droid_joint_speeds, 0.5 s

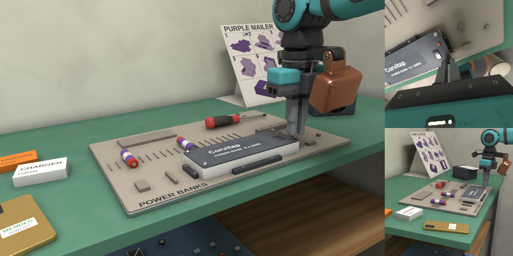R joints 4 -24 126 0 78 -170, 402 -23 910, 0 0 -100, -24 -97 0, 7. Camera 25 431 1106, 82 -47 -32, -51 -86 -5

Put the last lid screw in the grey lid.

[0.00, 0.00, 0.02, 0.00, -0.03, 0.00, 1.00]
